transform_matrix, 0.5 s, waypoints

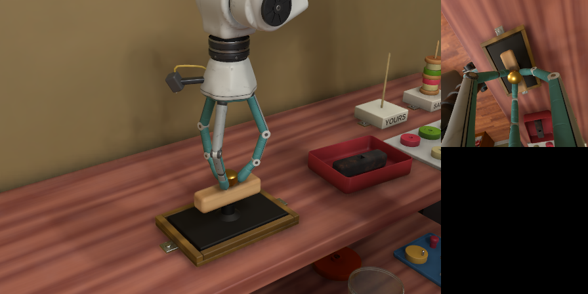R 485 98 92, 0 0 -100, 58 -82 0, 26, tips 0 -19 199, 17 9 200, -16 11 199. Camera -106 564 526, 71 -54 -45, -61 -79 0
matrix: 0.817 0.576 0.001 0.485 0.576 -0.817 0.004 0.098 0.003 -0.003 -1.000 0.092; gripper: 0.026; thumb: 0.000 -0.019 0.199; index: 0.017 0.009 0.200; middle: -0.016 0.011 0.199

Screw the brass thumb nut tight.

matrix: 0.912 0.410 0.001 0.484 0.410 -0.912 0.005 0.099 0.003 -0.005 -1.000 0.092; gripper: 0.033; thumb: 0.000 -0.023 0.199; index: 0.020 0.011 0.200; middle: -0.020 0.013 0.199
